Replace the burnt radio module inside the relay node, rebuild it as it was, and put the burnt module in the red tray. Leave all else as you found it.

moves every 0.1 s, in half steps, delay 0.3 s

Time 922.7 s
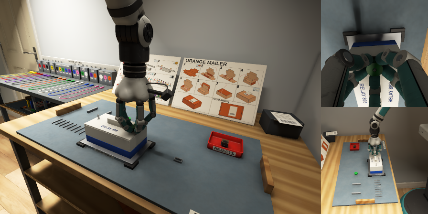C522 R485558352500600500400500499020t500483646i517493647m511514646r489515647l483495646e457416293

R501498497500602500500
R502498499500602500500
R500498500500602500500
R499498498500602500500i482510489m488486490l517503491
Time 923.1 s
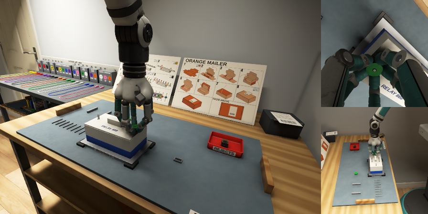C522 R485558352500600500428500570019t500483646i516493647m511514646r489515647l483495646e457417293

R501498497502604499500
R502498499502604499500
R502498499501602502500
R502498499501602502500
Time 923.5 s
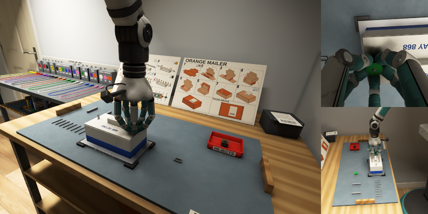C522 R485558352500600500497500600019t500483646i516493647m511513646r489515647l483495646e457417293

R501498497500602500500
R501496497500602500500
R501498497500602500500
R501498497500602500500i483511488m488487490r512486489l517503490
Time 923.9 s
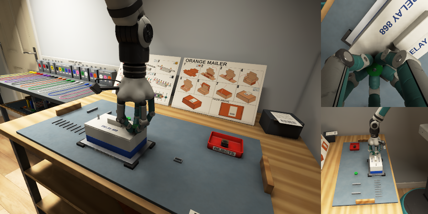C522 R485558352500600500569500573019t500483646i516493647m511513646r489514647l483495646e458417293

R501496497500602500500
R501496497500604500500
R501496497500604500500
R501496497500602500500
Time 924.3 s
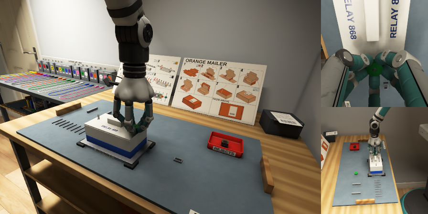C522 R485558352500600500600500504019t500483646i516493647m511514646r489514647l483495646e457417293

R501496497500602500500
R501496497500602500500
R501496497500602500500
R501496497500598500500
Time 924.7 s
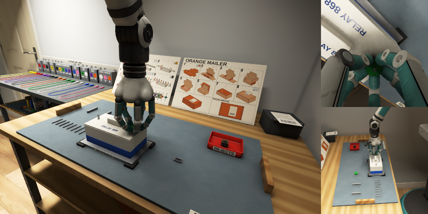C522 R485558352500600500574500433019t500483646i516494647m510514646r489515647l483494646e458417293

R501496497500580500500
R499496498500558500500
R499496498500532500500
hold
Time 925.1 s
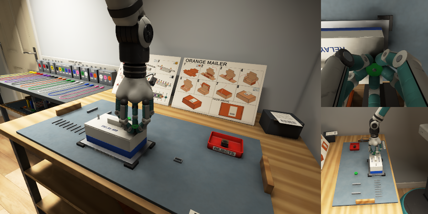C522 R485558352500600500507500400019t500483646i516494647m510514646r489515647l483494646e458417293

Ri483510489r514486489
hold
hold
hold
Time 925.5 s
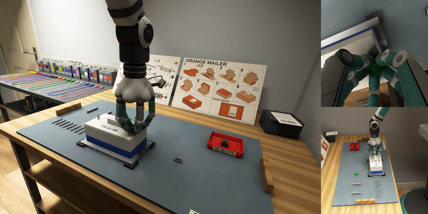C522 R485558352500600500479500402019t500483646i516494647m510514646r489515647l483494646e458417293

hold
R499494498
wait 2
Rt500506497i491505495m494493495r507493495l509502495
R499494498502498499500t500499500i499500500m500499500r500499500l501500500
R499494498502488499500i501500500m500501500r500501500l499500500
R499496498500478500500
R501498497500460500500t500500499i500500499m500500499r500500499l499500499
R501498497500442500500t500499499i500500499m501500499r500501499
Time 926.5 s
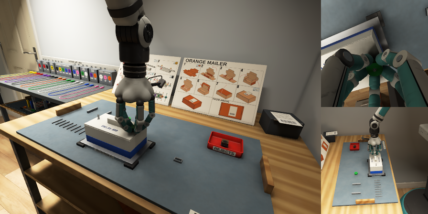C522 R485558352500600500480500402021t500482646i517494647m511515647r489516647l483494646e457416293

R501498497500422500500t500495500i504498499m503503499r498504499l496499500
R499498498500406500500t500494501i505498500m504504500l496499501
R499498498500398500500t500496500m503503500r498502500
R501498497500398500500t500499500m501501500
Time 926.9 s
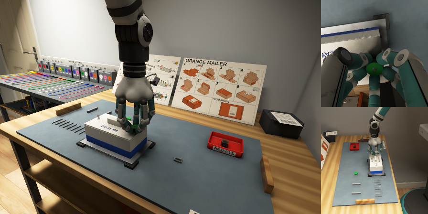C522 R485558352500600500510500400024t500480646i518494647m511517647r488517647l481494646e457416293

R501498497500398500500i501500500
R501498497500398500500
R499498498500398500500
R499498498500398500500l499500500
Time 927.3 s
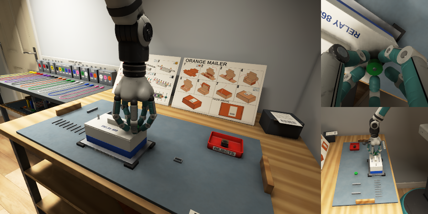C522 R485557352500600500574500433033t500475646i523492647m515520646r486520646l478493647e457416293

R501500497500398500500
R501500497500398500500
R501498497500398500500
R499498498500398500500
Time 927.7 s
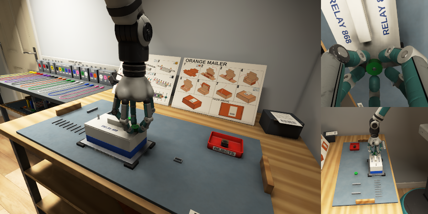C522 R485557352500600500600500504033t500475646i523492647m515520646r486520646l477493647e457416293

R499498498500398500500
R501498497500398500500
R501498497500398500500
R501498497500398500500
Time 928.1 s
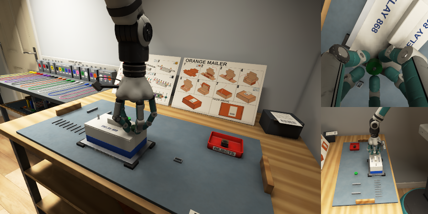C522 R485557352500600500568500573033t500475646i523492647m515520646r486520646l477493647e457416293

R499498498500398500500
R499498498500398500500
R499498498500398500500
R501498497500398500500
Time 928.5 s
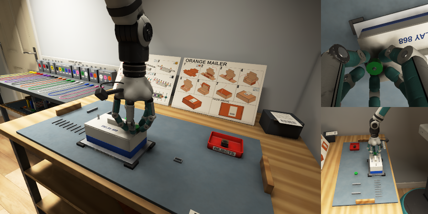C522 R485557352500600500497500600033t500475646i523492647m515520646r486520646l477493647e457416293

R501498497500398500500
R501498497500398500500
R499500498500398500500
R499500498500398500500
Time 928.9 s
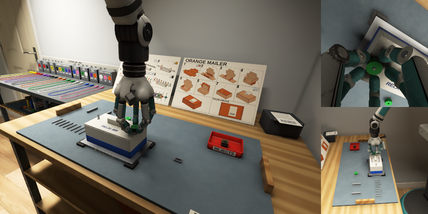C522 R485557352500600500428500570033t500475646i523492647m515520646r486520646l477493647e457416293

R501498497500398500500
R501498497502398499500
R501498497502398499500
R499498498500414500500
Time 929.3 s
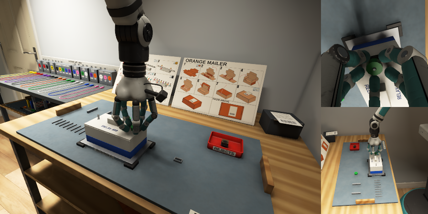C522 R485558352500600500400500499033t500475646i523492647m515520646r486520646l477493647e457416293

R499498498500436500500
R501498497500462500500
R501498497500486500500
hold
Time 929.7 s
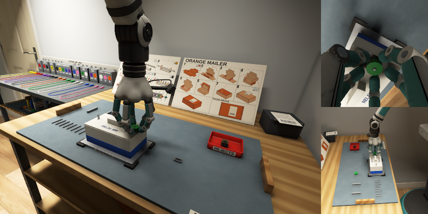C522 R485557352500600500426500433033t500475646i523492647m515520646r486520646l477493647e457416293

hold
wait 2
R501500497
hold
hold
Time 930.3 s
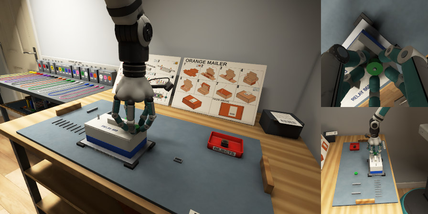C522 R485557352500600500438500421033t500475646i523492647m515520646r486520646l477493647e457416293

Ri499501500l501500500
R501500497500504500500t500503501i496502500m498497501r502497501l505501500
R501500497500506500500t500504501i495502500
R499498498500510500500t500505500i495502500m497496500r503496500l506502500
R499498498500520500500t500506500i495502500m496495500r504495500l506502500
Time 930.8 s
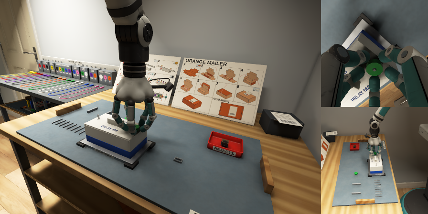C522 R485558352500600500438500421033t500475646i523492647m515520646r486520646l477493647e457416293

R501498497500536500500t500506500i495502500m496495500r504495500l506502500
R501498497500564500500t500501499i498501499m499498499r501498499l503501499
R501500497500592500500t500506496i491503495m495493494r505492494l510503494
R501500497500602500500t500511493i485505490m490487490r509486490l516504489
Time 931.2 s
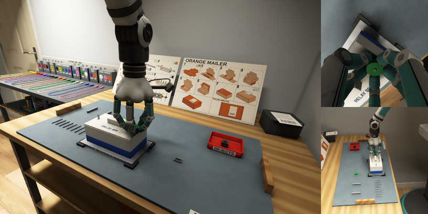C522 R485558352500600500431500428024t500480647i518494647m512516647r489516647l482494648e457417293

R501498497500604500500t500514492i482507488m488484488r511483488l520505487
R501498497500604500500t500513493m489485490
R499496498502604499500r509483489l519505489
R499496498502606499500i483507490
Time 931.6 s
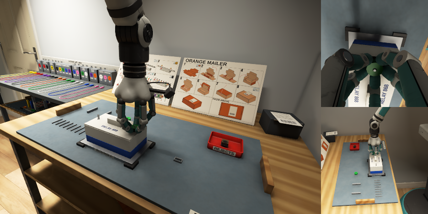C522 R485558352500600500402500481021t500482646i517494647m511515646r490515647l483495647e457417293

R499496498500606500500
R501496497501604502500
R502496499501604502500
R502496499500604500500
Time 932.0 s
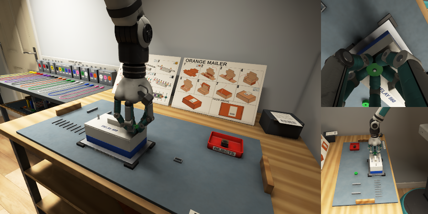C522 R485558352500600500417500556020t500482646i516494646m511515646r490515646l484495647e457416293

R500496500500604500500
R499496498500604500500
R501496497500604500500
R502496499500606500500
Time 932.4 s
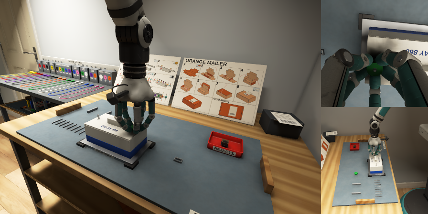C522 R485558352500600500482500598020t500482646i516494646m511515646r490515646l484495647e458417293

R502496499500606500500
R501496497502604499500
R501496497502604499500
R502496499500604500500
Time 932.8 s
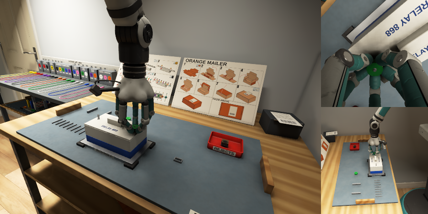C522 R485558352500600500558500582020t500482646i516494646m511514646r490515646l484495647e457417293

R502496499500606500500t500510494i486508491m490489492r505484491l517503491
R501496497500606500500t500509495i488509492m491491493r503485493l515501492
R501496497502604499500t500510495i487511491m489491493r504483492l518500491
R501496497502604499500t500512493i484514489m486489490r505481489l521500488
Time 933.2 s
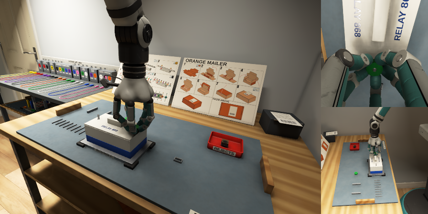C522 R485558352500600500599500517020t500482646i516493646m512513646r491516646l483496647e457417293

R502496499500606500500i485516489m484491491l521497489
R502496499501606502500t500512494i486517489l521495489
R502496499500606500500i486518489m482492491l521493489
R503496497500606500500t500511494i487520489m481493490l522490489
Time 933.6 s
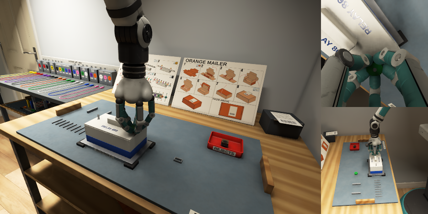C522 R485558352500600500581500442019t500483646i515490646m514511646r491514646l483499646e457417293

R503496497500592500500m479495491r503480490l522488489
R503496497500570500500
R499496498500542500500t500513493m478499492r501479490l524487488
R497496497500518500500
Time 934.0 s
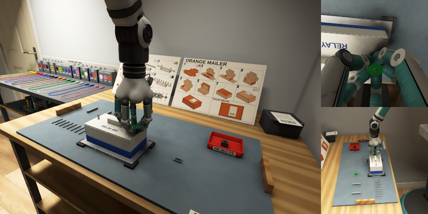C522 R484558352500600500517500401019t500483646i514489646m515510646r493516646l483501646e458417293

Rt501510494i488516490m479499492r499476489l524496487
hold
Rt501509495i488511491m483497492r502479489l522500488
Rt500504498i495505497m494498497r500490496l510499496
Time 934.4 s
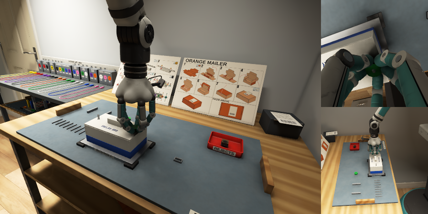C522 R485558352500600500484500401018t500484645i514494646m514508645r494518646l482494647e458417293

R497494497t500500501i500501500m500501500r500500501l500499500
Rt500499500i501501500r499500500
Rm499502500r498500500l499499500
R499496496t500499499i501501499r498500499
Rt500498499i501501499m499502499r498501499l498499499
R499494496t500494499i506500499m501507500r495504499l495498499
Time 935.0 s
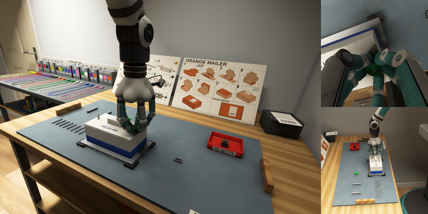C522 R485558352500600500483500402022t500482647i516492647m517508645r495519647l481494648e458416293

R499486498t500492500i510499499m502511500r493504500l494498499
R499474498t500494501i509499500m500511501r493502501
R501464497i505499501m499507501
R500464500500494500500i501500501
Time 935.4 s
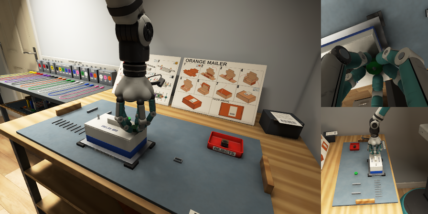C522 R485557352500600500482500402029t500478645i520492646m517513645r491521646l478493647e457416293

R500470504500486500500m499501501r499500500
R496480517500468500500
R492484529500446500500
R487490539500426500500
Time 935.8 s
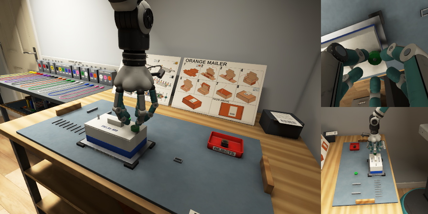C522 R485550352500600500486500401038t500473646i526491646m517522646r485522647l474492647e456413289

R485498546500410500500
R485506551500402500500r499499500
R484510553500398500500
R484514553503396501500
